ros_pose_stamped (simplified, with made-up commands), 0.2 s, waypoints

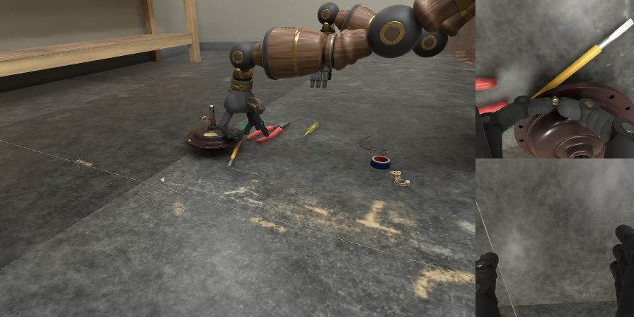R 619 -237 120, 0 0 -100, 0 100 0, 126, tips 0 -75 145, 23 74 147, 0 74 147, -23 74 147. L 730 260 45, 16 0 -99, 45 89 7, 4, tips 0 12 129, 23 -93 137, 0 -9 130, -23 -95 135. Camera 289 977 374, 47 -77 -43, -86 -50 -6
right_pose: {position: {x: 0.6189, y: -0.2367, z: 0.1204}, orientation: {x: 0.000, y: 1.000, z: 0.000, w: 0.001}}
right_gripper: {position: 0.1261}
right_thumb: {thumb_x: 0.0000, thumb_y: -0.0753, thumb_z: 0.1451}
right_index: {index_x: 0.0230, index_y: 0.0736, index_z: 0.1467}
right_middle: {middle_x: 0.0000, middle_y: 0.0736, middle_z: 0.1467}
right_ring: {ring_x: -0.0230, ring_y: 0.0736, ring_z: 0.1467}
left_pose: {position: {x: 0.7296, y: 0.2597, z: 0.0450}, orientation: {x: 0.233, y: 0.969, z: 0.019, w: 0.077}}
left_gripper: {position: 0.0036}
left_thumb: {thumb_x: 0.0000, thumb_y: 0.0119, thumb_z: 0.1292}
left_index: {index_x: 0.0230, index_y: -0.0934, index_z: 0.1369}
left_middle: {middle_x: 0.0000, middle_y: -0.0094, middle_z: 0.1302}
left_ring: {ring_x: -0.0230, ring_y: -0.0947, ring_z: 0.1353}

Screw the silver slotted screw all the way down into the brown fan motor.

left_pose: {position: {x: 0.7297, y: 0.2597, z: 0.0445}, orientation: {x: 0.046, y: 0.996, z: 0.004, w: 0.081}}
left_gripper: {position: 0.0066}
left_thumb: {thumb_x: 0.0000, thumb_y: 0.0139, thumb_z: 0.1292}
left_index: {index_x: 0.0230, index_y: -0.0974, index_z: 0.1339}
left_middle: {middle_x: 0.0000, middle_y: -0.0114, middle_z: 0.1302}
left_ring: {ring_x: -0.0230, ring_y: -0.0995, ring_z: 0.1318}
